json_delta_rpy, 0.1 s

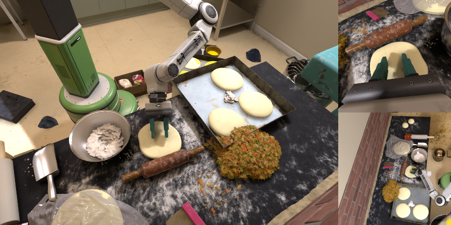R 606 -407 32, 30 -74 -60, -93 -38 0, 39. Camera 714 -743 653, -14 58 -80, 96 28 4

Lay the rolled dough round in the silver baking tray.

{"arm": {"position": {"x": 0.4, "y": -0.4, "z": -3.4}}}
